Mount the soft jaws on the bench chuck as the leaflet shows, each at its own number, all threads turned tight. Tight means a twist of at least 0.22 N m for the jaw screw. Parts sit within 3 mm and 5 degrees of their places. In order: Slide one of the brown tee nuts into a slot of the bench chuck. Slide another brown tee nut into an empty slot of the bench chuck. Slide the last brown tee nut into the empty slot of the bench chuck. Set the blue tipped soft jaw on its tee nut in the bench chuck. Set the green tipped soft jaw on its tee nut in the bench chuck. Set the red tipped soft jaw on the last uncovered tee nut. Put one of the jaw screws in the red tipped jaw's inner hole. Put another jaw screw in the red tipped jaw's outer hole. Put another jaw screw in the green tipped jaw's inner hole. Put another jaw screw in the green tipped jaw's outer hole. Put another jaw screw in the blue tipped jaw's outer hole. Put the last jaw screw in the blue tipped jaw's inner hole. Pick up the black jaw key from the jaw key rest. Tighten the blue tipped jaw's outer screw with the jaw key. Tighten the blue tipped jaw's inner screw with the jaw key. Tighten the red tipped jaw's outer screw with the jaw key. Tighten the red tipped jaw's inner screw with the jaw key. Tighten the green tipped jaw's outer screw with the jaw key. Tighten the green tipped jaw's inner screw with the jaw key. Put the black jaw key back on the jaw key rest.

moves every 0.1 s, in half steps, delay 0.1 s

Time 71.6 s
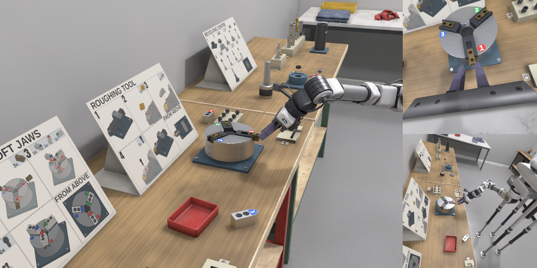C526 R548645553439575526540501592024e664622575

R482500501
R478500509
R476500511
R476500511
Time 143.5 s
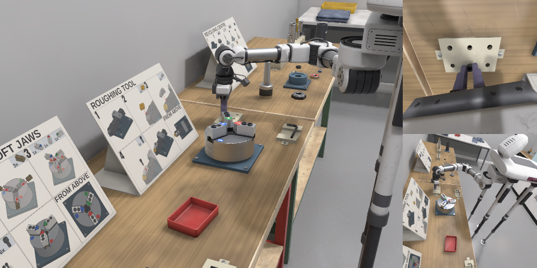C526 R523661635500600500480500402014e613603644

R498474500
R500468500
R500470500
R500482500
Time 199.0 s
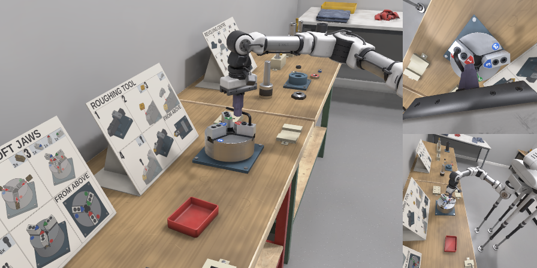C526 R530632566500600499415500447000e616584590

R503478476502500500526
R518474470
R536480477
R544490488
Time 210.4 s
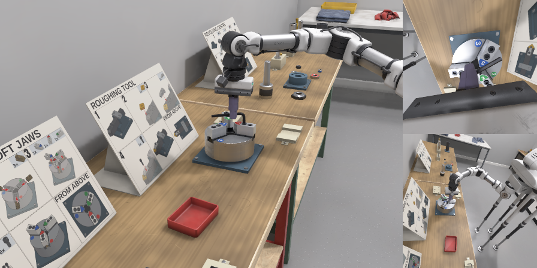C526 R525631560501600500403501526000e611579586

R560500571500482502500
R585500528500482502500
R591500483500482500500
R567500441500482498500
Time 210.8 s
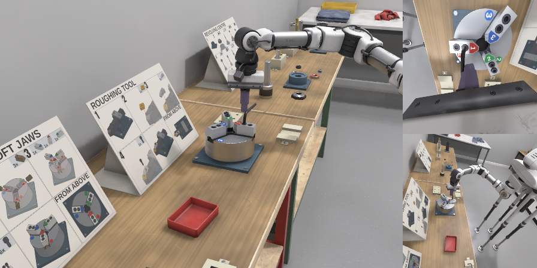C526 R538631571499600500401499513000e623580592

R529502411500482498500
R483502411500482500500
R440500429500482500500
R415500470500482500500
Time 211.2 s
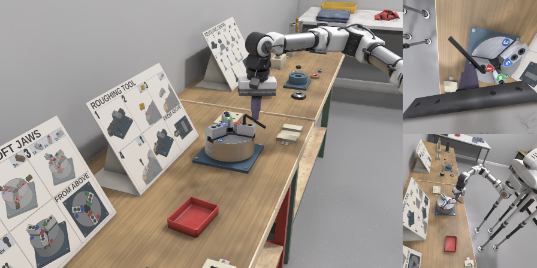C526 R541632554500600500400500499000e625579593

R409502517500482500500
R433502559500482500500
R471502587500482500500
R517500591500482500500
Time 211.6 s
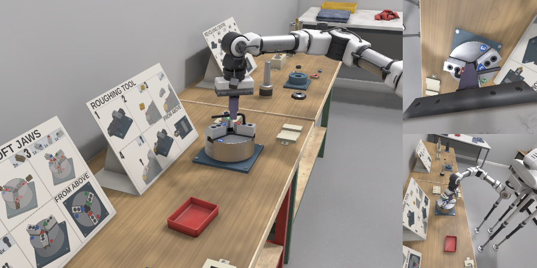C526 R525632560501600500401501485000e611581586

R560500573500482502500
R585500530500482502500
R591500483500484500500
R567500441500482498500
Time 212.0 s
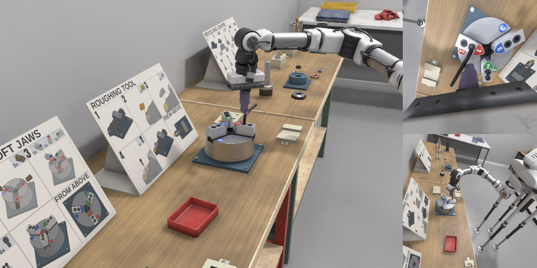C526 R538632571500600500404499472000e623582592

R531500414500482498500
R483500409500482500500
R440502427500482500500
R415502470500488498500
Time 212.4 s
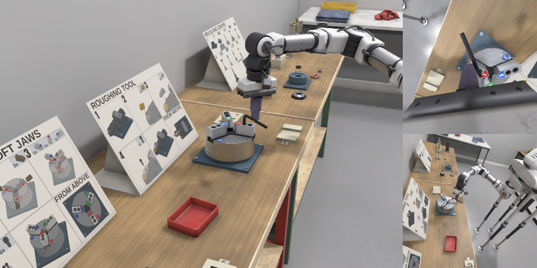C526 R541632554500600500409500460000e625581593

R411502515500494500500
R429500554
R463500575
R495500576
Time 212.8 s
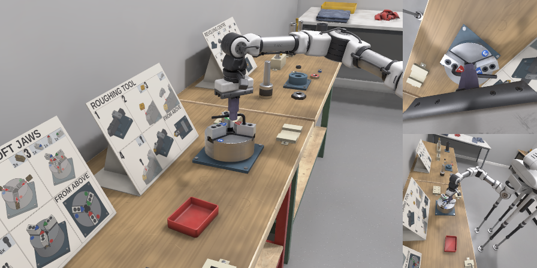C526 R525632559500600500410500456000e610581586

R516500559
R516494531500500500500
R503486496
R501478476500500500526
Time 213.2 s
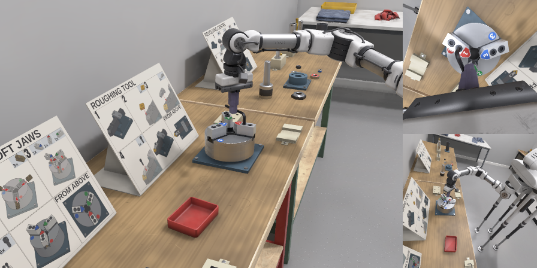C526 R526631569500600500410500456000e614582588

R517474468
R534480475
R543492484
R534498491
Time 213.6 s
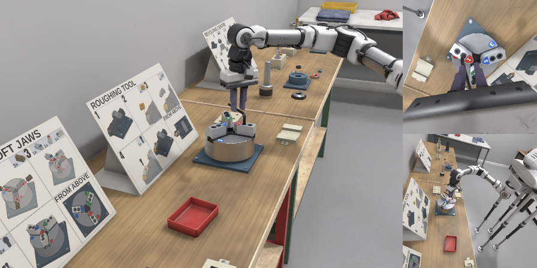C526 R531627563500600500410500456026e616579589

R517500496
hold
hold
R500522500498502498497
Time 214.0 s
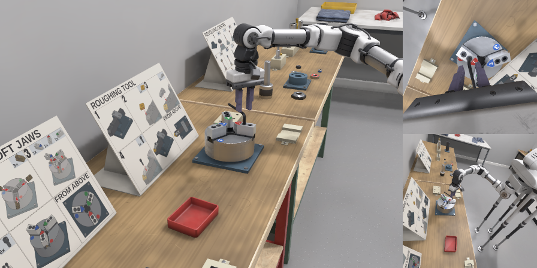C526 R534627563500600500410500456026e620579590

R500540500494504497494
R500536502
R500522502
R500510500
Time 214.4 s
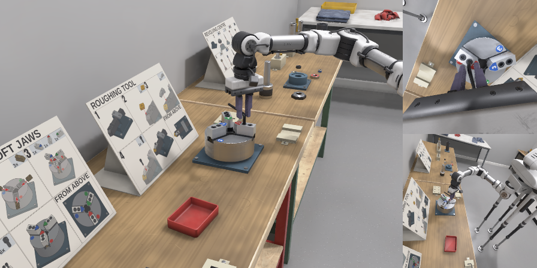C526 R534633563501600497409500457020e619582591

R500504498500500500480
R500502500
hold
hold
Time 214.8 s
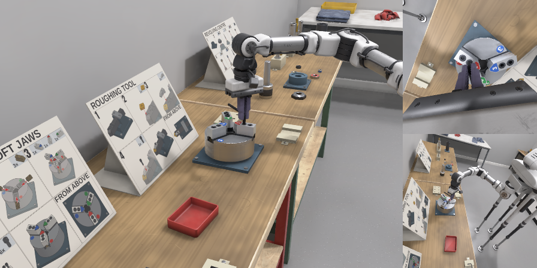C526 R534634563501600497410500457008e619583591

R500502500500508500500
R502502500504542501500
R504502499506580501500
R504504499504600501500e506492501
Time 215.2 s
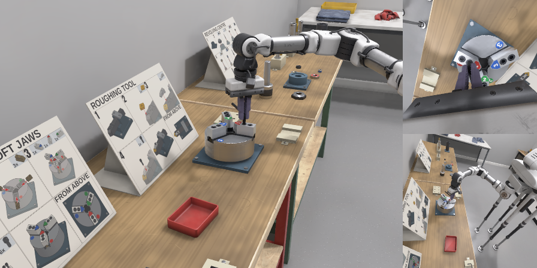C526 R535634563500600499403500477008e620582591

R504504499500602500500
R502504498498602500500
R502504498498596500500
R500504498498562500500
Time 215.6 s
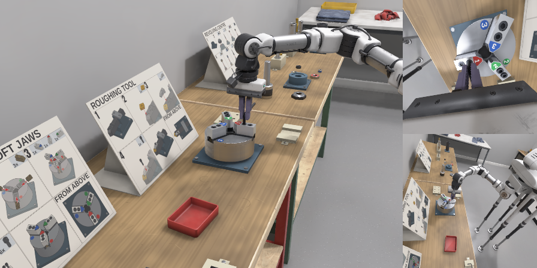C526 R535634563500600500413500550008e621580591

R500502500500524500500
hold
hold
R498502500500490502500
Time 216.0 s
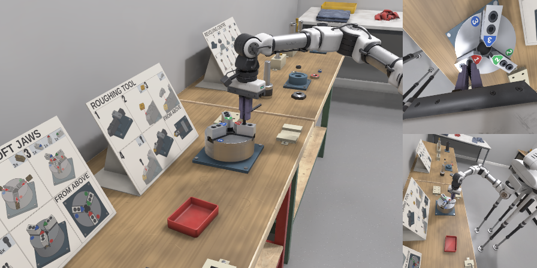C526 R536634563501600500423501564008e621578591

R498502500500478502500
R498500500500482502500
R498496500
R498488500
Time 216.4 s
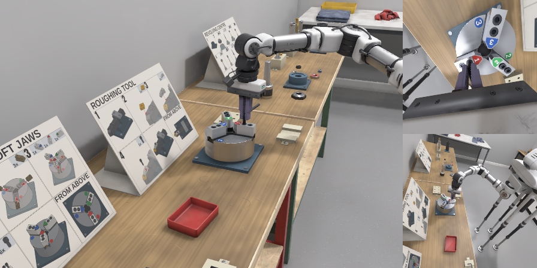C526 R536634563500600500417500556008e621579591

R498480500
R498480500
R500486500
R502492500
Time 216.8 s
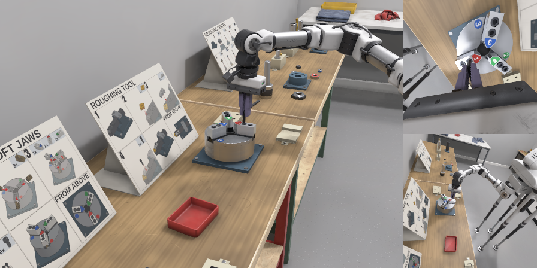C526 R535631562500600500417500556008e621578591

hold
hold
hold
R482496526508516501500
R466492554514534502500
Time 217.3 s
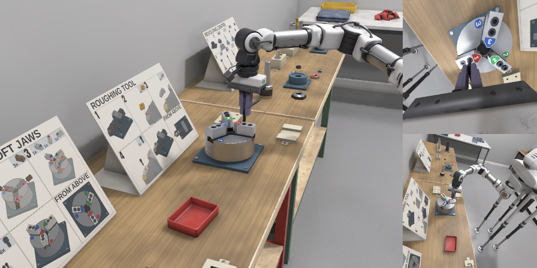C526 R536630562500600500417500555008e621577591

R453488574520548505500
R448488581521554507500
R458496567517542509500
R473504545511524506500
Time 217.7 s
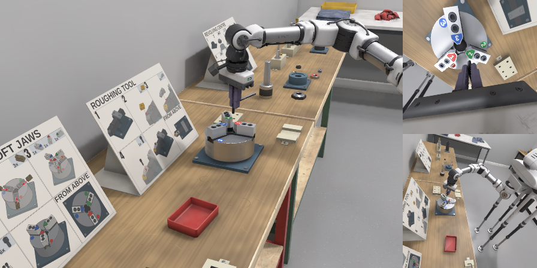C526 R526628577499599512439490578008e616573587

R487506522
hold
hold
hold
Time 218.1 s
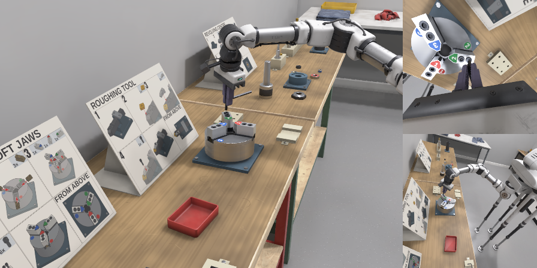C526 R523629583498598517448484584008e613573585

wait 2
R502506502500502500500
R501512504
R501514504
R500512500
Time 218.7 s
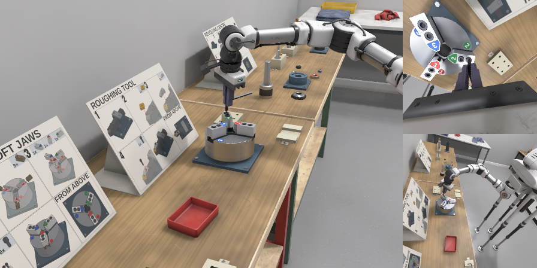C526 R523630583498598517448484584008e613574586

R501506496
R501506494
R501506496498500500500
R501504496494500499500
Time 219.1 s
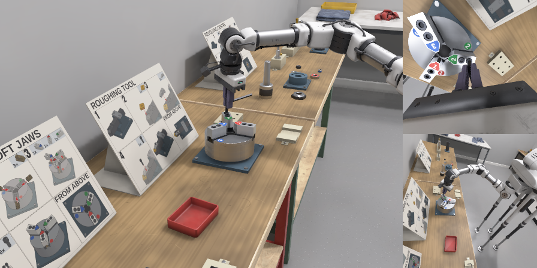C526 R523632583498598518448484584008e614575586

R500504498484500498500
R500504502476498497500
R499506504476496497500
R499504506482490497500
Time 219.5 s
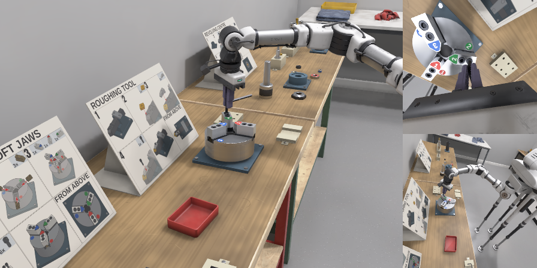C526 R523632583499600508448492585008e614577587

R499500504492480499500
R499498504498472500500
R500500502
R500500500500500500500
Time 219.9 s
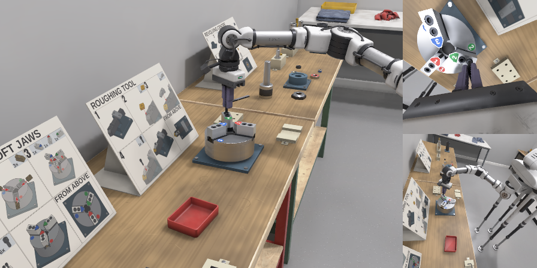C526 R523632584500600500437500578008e613580587

R500502500500510498500
R500504500500512498500
R500504500502514500500
R500504500502514500500
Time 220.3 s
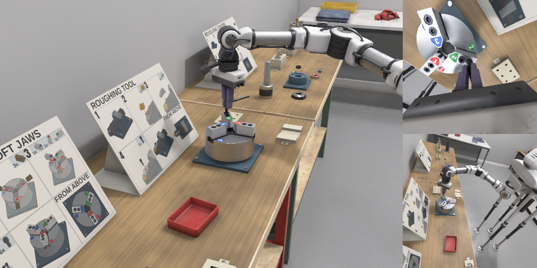C526 R523633584500600500440500580008e613580587

R500504500500508500500
hold
hold
R500504500500500500513
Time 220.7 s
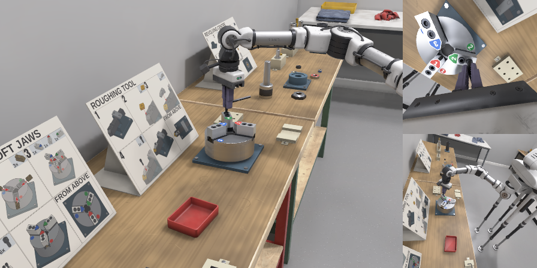C526 R523633584500600500445500583008e613579587

hold
hold
hold
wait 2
R491496493
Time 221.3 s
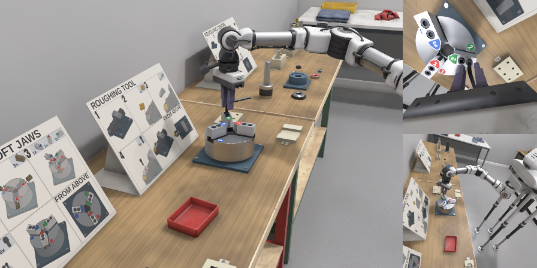C526 R523633584500600500445500583021e613580587

R472492482
R457490478500500500492
R450490485
R458492512500496500479
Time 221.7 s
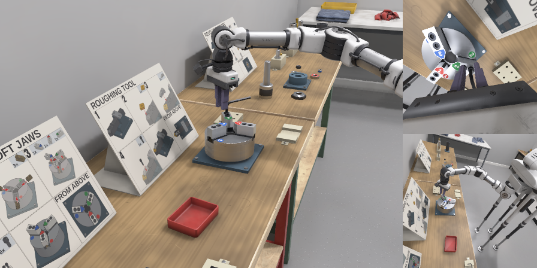C526 R516632581500600500445500583019e608579584

R479496549500490500500
R514500569500486500500
R555500565500484500500
R584498534500484502500
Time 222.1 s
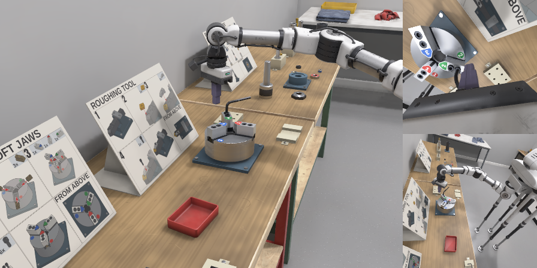C526 R515631591500600500439500579000e603580581

R593498489500482502500
R571500446500482500500
R535500414500482498500
R489500407500482498500
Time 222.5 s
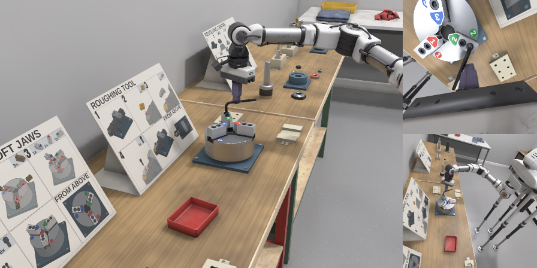C526 R531631586499600500429499570000e621578591

R444502423500482498500
R417502462498482500500
R408502509498482500500
R429502554500482500500
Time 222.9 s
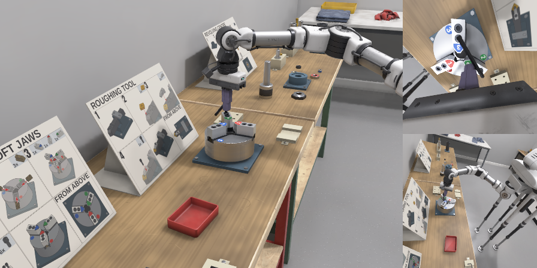C526 R519631574500600500420500560000e611578585

R463502586500482500500
R511500593500482502500
R556500577502482502500
R583500538502482502500
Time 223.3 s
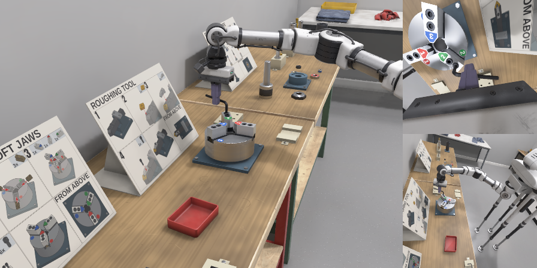C526 R515631590500600499413501549000e603581581

R592500491500482500500
R572500448500482500500
R537500414500482500500
R491500408500482498500
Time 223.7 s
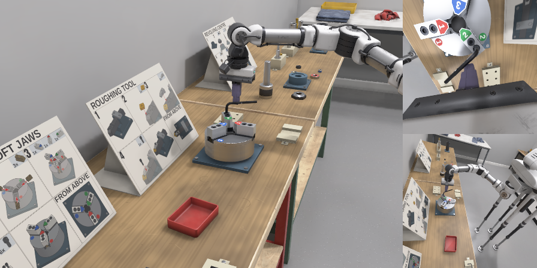C526 R531631586499600500407499536000e621580591

R444500423500482498500
R417502462498482498500
R410502509498482500500
R430502552500484500500
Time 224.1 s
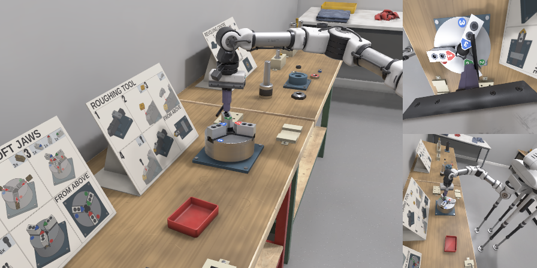C526 R519631574501600500403501523000e611579586

R463500586500482502500
R509500592500482502500
R555502579502482500500
R583500538502482500500
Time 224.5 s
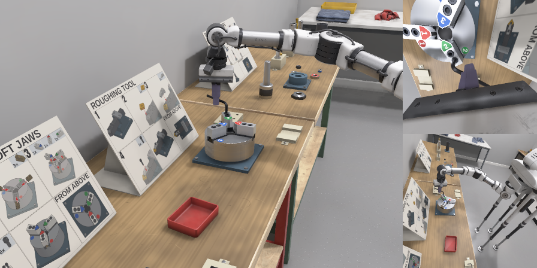C526 R515632590500600499401500510000e603582581

R592498491500482500500
R572500448500482500500
R536502416500482500500
R489502407500482500500
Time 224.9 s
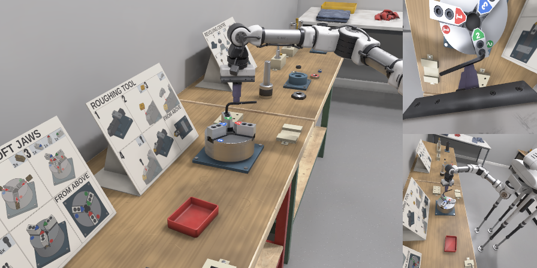C526 R532632586500600500400500496000e620580591

R446500424498482500500
R419500462498482498500
R408502509500482498500
R426502550500484500500
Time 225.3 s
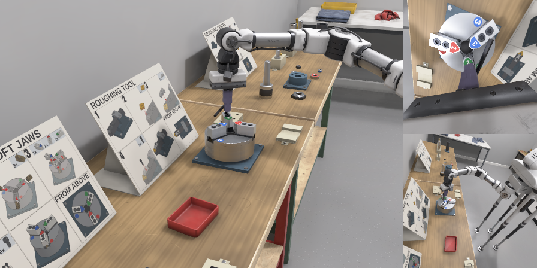C526 R519632574501600500401501483000e611580586

R464502584500484502500
R511500593500482502500
R553500578502482502500
R581500540502482500500
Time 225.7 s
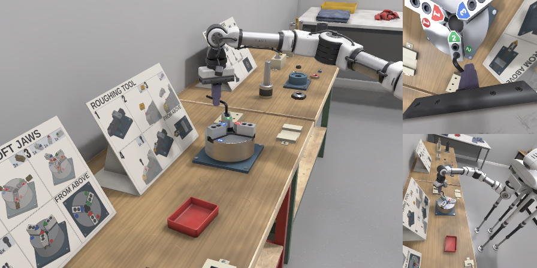C526 R515632590500600499405500470000e603582581

R592500493502482500500
R574500448500482500500
R538500417500482500500
R491500410498482500500
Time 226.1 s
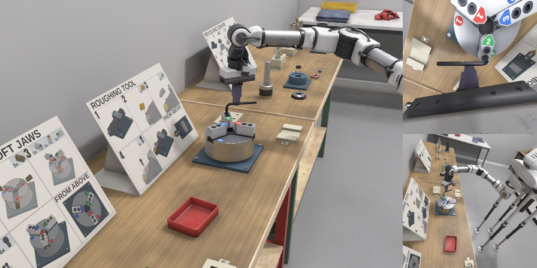C526 R532632586500600500409500458000e621581591

R446500424498482498500
R417502460500486498500
R406502505
R425502546
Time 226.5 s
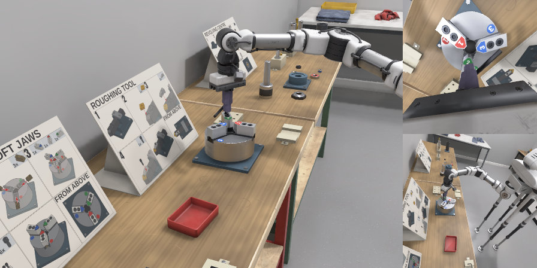C526 R519632574501600500415501448000e611581586

R457502573
R489500575
R511500562
R514494532
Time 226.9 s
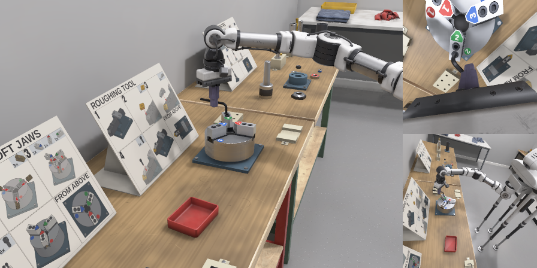C526 R512632587501600500415500448000e601583580

R502486498
R503478476500500500526
R518474470
R535478479
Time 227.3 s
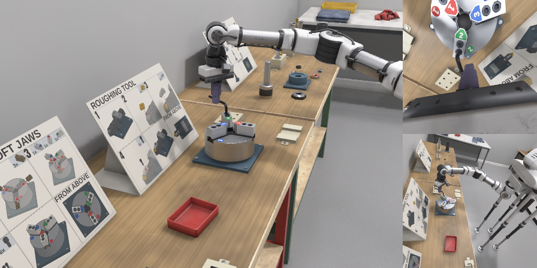C526 R514629587500600500415500448000e603581581

R542490486
R535500495
R516502498
hold
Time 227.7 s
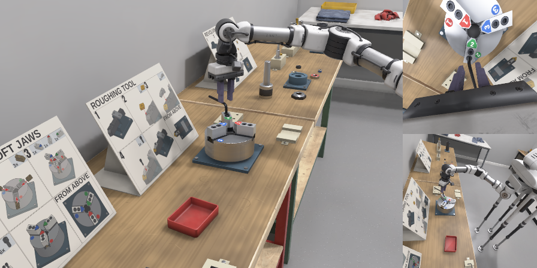C526 R521627584500600500415500448026e610579586

hold
hold
R500518502498500500497
R498536502496500497494
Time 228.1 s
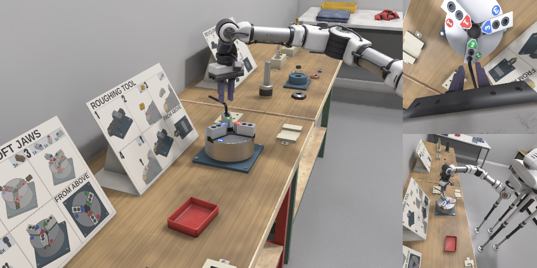C526 R521628584500600500415500448026e611579586

R498536502496500497500
R500522500
R502510500
R500504500500500500480
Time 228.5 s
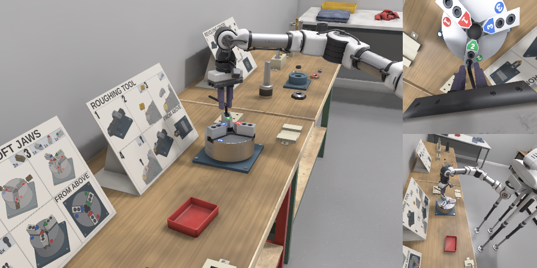C526 R521634585501600498415500448020e610583586

hold
hold
hold
R500502500500506500500
